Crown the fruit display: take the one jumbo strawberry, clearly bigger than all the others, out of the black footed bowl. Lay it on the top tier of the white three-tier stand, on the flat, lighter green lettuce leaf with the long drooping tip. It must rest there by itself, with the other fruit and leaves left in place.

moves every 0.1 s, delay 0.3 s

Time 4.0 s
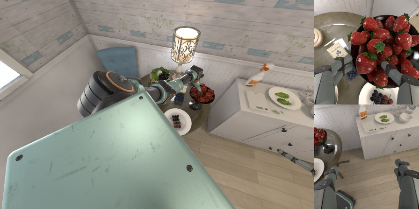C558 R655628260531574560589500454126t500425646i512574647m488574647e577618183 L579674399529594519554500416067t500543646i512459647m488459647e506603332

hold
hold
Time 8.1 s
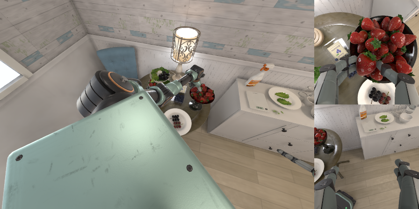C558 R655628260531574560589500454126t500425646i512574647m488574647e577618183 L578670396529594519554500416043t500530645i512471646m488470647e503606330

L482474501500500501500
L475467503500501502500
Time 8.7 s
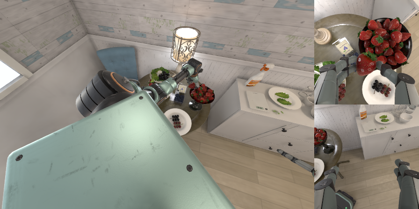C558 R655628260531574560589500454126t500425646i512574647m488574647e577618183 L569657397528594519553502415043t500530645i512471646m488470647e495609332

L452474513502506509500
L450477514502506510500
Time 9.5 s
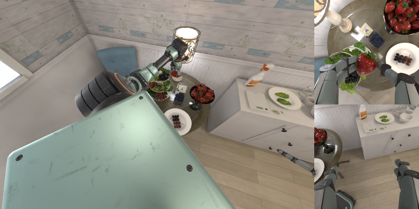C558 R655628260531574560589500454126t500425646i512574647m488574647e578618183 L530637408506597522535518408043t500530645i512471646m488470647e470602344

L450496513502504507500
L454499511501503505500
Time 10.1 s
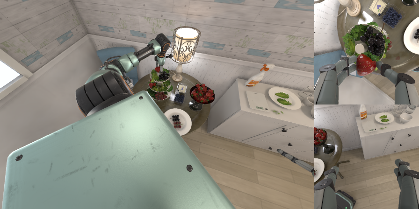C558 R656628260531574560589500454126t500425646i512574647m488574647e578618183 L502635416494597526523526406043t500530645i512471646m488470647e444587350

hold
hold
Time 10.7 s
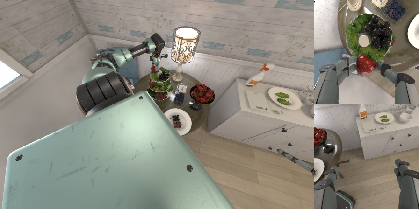C558 R656628260531574560589500454126t500425646i512574647m488574647e578618183 L494636418493597525522526406043t500530645i512471646m488470647e437579351

L499523502500499497500
L499520501
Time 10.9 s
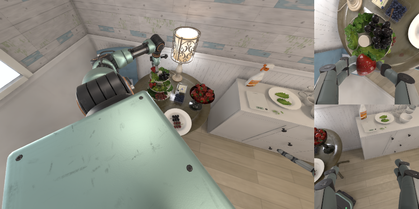C558 R656628260531574560589500454126t500425646i512574647m488574647e578618183 L494638419493597525522526406043t500530645i512471646m488470647e438580351

L499516499
L499512498
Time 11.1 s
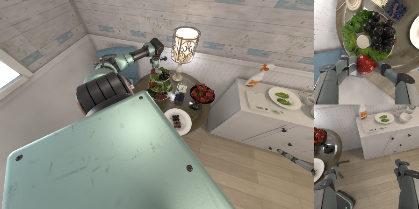C558 R656628260531574560589500454126t500425646i512574647m488574647e578618183 L494643420495597525523525406043t500530645i512471646m488470647e439583350

L500507498
L500503498
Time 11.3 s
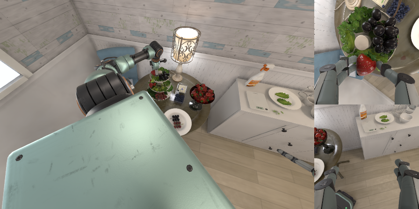C558 R656628260531574560589500454126t500425646i512574647m488574647e578618183 L494648420496597525524525406043t500530645i512471646m488470647e440586348

L499500499
hold
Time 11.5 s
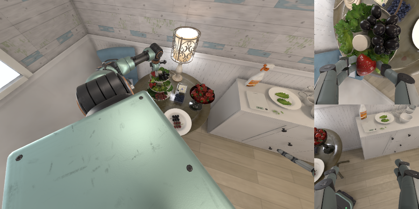C558 R656628260531574560589500454126t500425646i512574647m488574647e578618183 L493650420496597525524525406043t500530645i512471646m488470647e441588348

hold
Lt500497500i500502500m500503499
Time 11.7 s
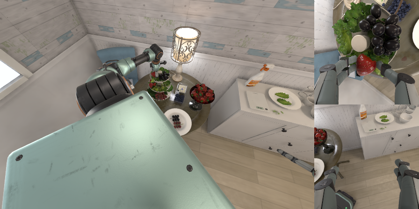C558 R656628260531574560589500454126t500425646i512574647m488574647e578618183 L494651420496597525524525406043t500530645i512471646m488470647e441589347

Lt500499500i500501500m500501500
Lt500501500i500499500m500499500
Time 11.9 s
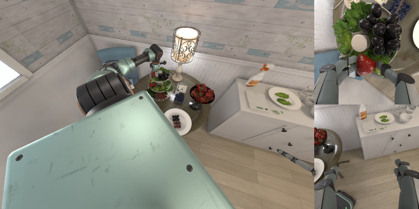C558 R656628260531574560589500454126t500425646i512574647m488574647e578618183 L493651420496597525524525406043t500530645i512471646m488470647e441589347

Lt500502500i500498500m500497500
Lt500503500i500496500m500496500
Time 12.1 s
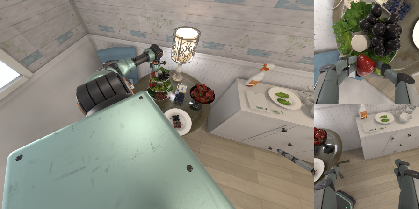C558 R656628260531574560589500454126t500425646i512574647m488574647e578618183 L493651420496597525524525406043t500530646i512471646m488470647e441589347

Lt500504500i500495500m500495500
Lt500507500i500493500m500494500
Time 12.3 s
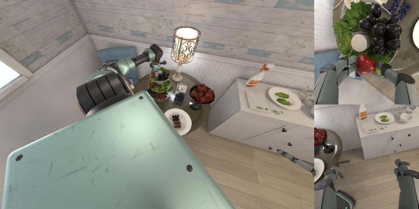C558 R656628260531574560589500454126t500425646i512574647m488574647e578618183 L493651420496597525524525406045t500532646i512470646m488469647e441589347

hold
hold
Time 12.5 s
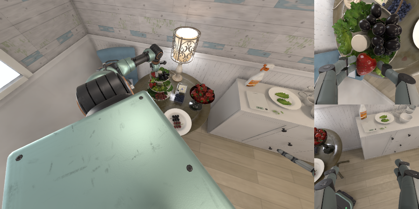C558 R656628260531574560589500454126t500425646i512574647m488574647e578618183 L493651420496597525524525406048t500533646i512468646m488467647e441589347

Li500498500
hold
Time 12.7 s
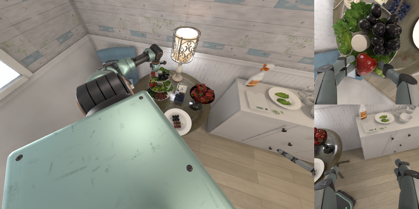C558 R656628260531574560589500454126t500425646i512574647m488574647e578618183 L493651420496597525524525406056t500537646i512464646m488464647e441589347

hold
L500497498
L500492497
L500486496
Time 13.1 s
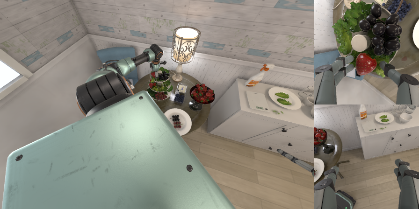C558 R656628260531574560589500454126t500425646i512574647m488574647e578618183 L493651420496597525524525406060t500539646i512462646m488462647e441589347

L501477495
L504470492
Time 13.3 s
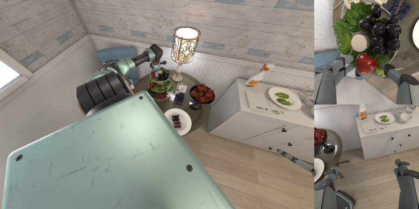C558 R656628260531574560589500454126t500425646i512574647m488574647e578618183 L494651420496597525524525406060t500539646i512462646m488462647e441589347

L507464487
L512462483
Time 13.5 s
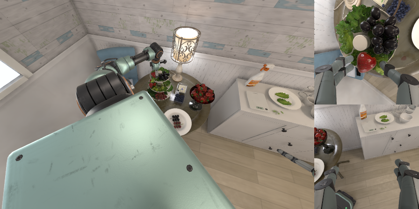C558 R656628260531574560589500454126t500425646i512574647m488574647e578618183 L494648419496597525523525406060t500539646i512462646m488462647e440587348

L516467480
L518474480
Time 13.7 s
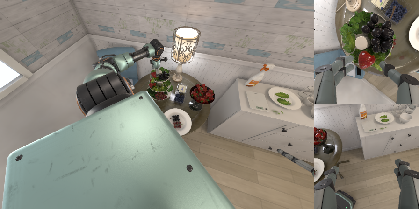C558 R656628260532574560589500454126t500425646i512574647m488574647e578618183 L495641418496597525524525406060t500539646i512462646m488462647e439583349

L516482482
L513488485
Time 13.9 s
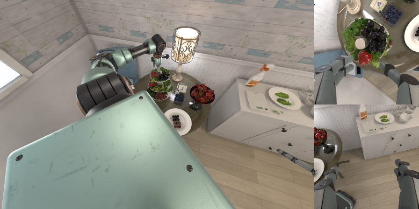C558 R656628260532574560589500454126t500425646i512574647m488574647e578618183 L498634415496597525523526406060t500539646i512462646m488462647e437578351

L508494491
hold
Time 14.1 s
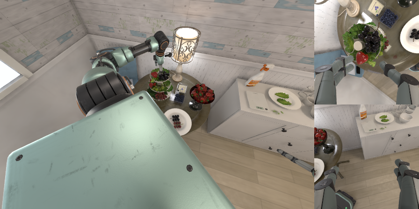C558 R656628260531574560589500454126t500425646i512574647m488574647e578618184 L502629411496597525523526406060t500539646i512462646m488462647e438578351

hold
hold
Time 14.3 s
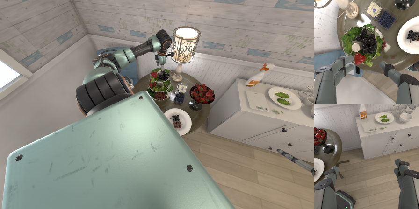C558 R656628260531574560589500454126t500425646i512574647m488574647e578618184 L504628409496597525524525406060t500539646i512462646m488462647e439580351

hold
hold
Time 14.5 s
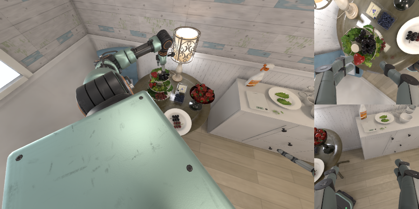C558 R656628260531574560589500454126t500425646i512574647m488574647e578618183 L505627408496597525524525406060t500539646i512462646m488462647e440581351

L499498498
hold
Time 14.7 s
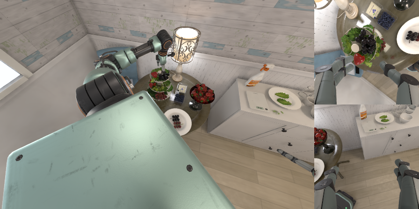C558 R656628260531574560589500454126t500425646i512574647m488574647e578618183 L505628408496597525524525406060t500539646i512462646m488462647e440581351

hold
hold
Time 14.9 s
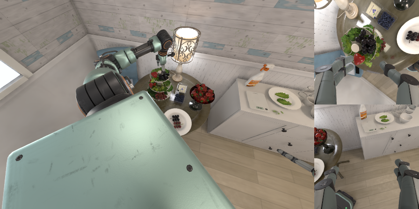C558 R656628260531574560589500454126t500425646i512574647m488574647e578618183 L505628408496597525524525406060t500539646i512462646m488462647e440581351

hold
hold
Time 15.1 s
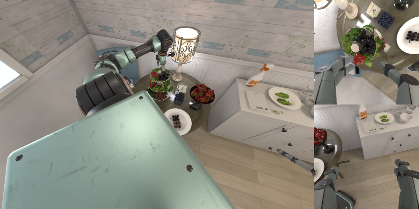C558 R656628260531574560589500454126t500425646i512574647m488574647e578618183 L505627408496597525524525406060t500539646i512462646m488462647e440581351

hold
hold
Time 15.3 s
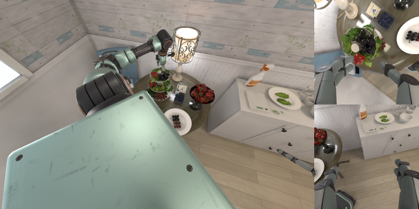C558 R656628260531574560589500454126t500425646i512574647m488574647e578618183 L505627408496597525524525406060t500539646i512462646m488462647e440581351

done
